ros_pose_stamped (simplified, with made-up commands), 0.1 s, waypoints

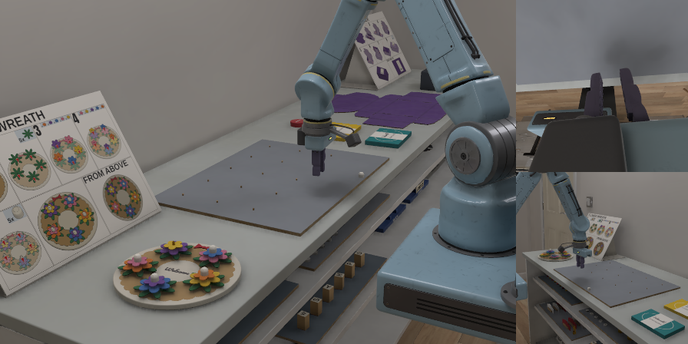R 443 -100 75, 0 1 -100, 12 -99 -1, 21. Base. Camera -142 1138 563, 48 -81 -34, -86 -51 -3
pose: {position: {x: 0.4429, y: -0.1003, z: 0.0747}, orientation: {x: -0.998, y: -0.058, z: 0.000, w: 0.004}}
gripper: {position: 0.0214}
base: {forward: 0.0000, left: 0.0000, turn_left: 0.000}

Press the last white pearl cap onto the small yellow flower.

pose: {position: {x: 0.4300, y: -0.1513, z: 0.0750}, orientation: {x: -0.998, y: -0.069, z: 0.003, w: 0.000}}
base: {forward: 0.0001, left: -0.0006, turn_left: 0.000}
